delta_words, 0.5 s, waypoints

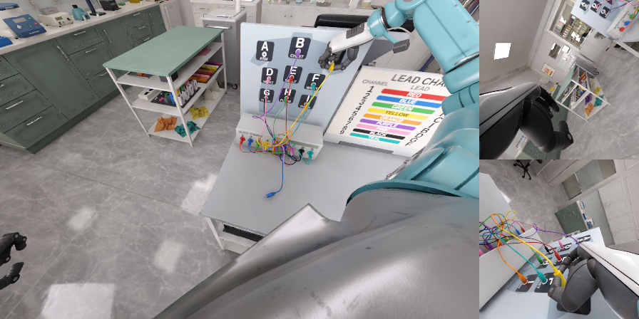R 312 243 583, 9 93 34, -96 -1 27, 1, tips 19 35 106, 18 58 108, 7 46 62. L -488 415 53, -25 83 49, -3 50 -86, 13, tips 18 -27 107, 17 -67 108, 7 -43 74. Base. Head -33 52. Camera 597, 0 79 62, 100 0 0

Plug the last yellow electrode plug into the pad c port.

R right 3 up 1 away 10 close 1t502519490i504482488m500500500 L right 0 close 1t500500500i500500500m500500500 E500500
